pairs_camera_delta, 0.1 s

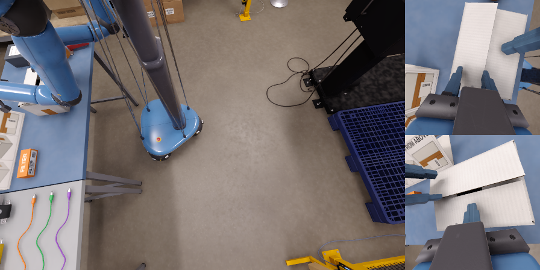R -829 -293 888, -48 54 69, -13 -82 55, 0. L -892 -211 842, -12 -14 98, 98 -16 10, 46. Base. Camera 1692, -4 -33 -94

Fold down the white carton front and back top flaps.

R: position x=+3 y=+1 z=+5 rotation rx=+0.4 ry=+0.8 rz=-0.3 | L: position x=+14 y=+2 z=-2 rotation rx=+1.0 ry=+2.2 rz=+0.2 grip=+40 | base forward=+0 left=+0 turn_left=+0.0
